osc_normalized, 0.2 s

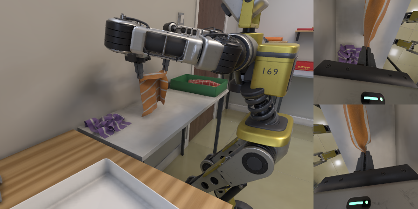R 451 -61 223, 0 17 -99, 100 3 1, 3. L 443 153 222, 0 -17 -98, -100 -3 0, 3. Base. Camera -150 805 413, 57 -75 -35, -79 -61 1

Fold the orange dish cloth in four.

[-0.084, -0.148, 0.122, 0.000, 0.000, 0.000, 1.00, -0.078, -0.128, 0.119, 0.000, 0.000, 0.000, 0.91, 0.000, 0.000, 0.000]
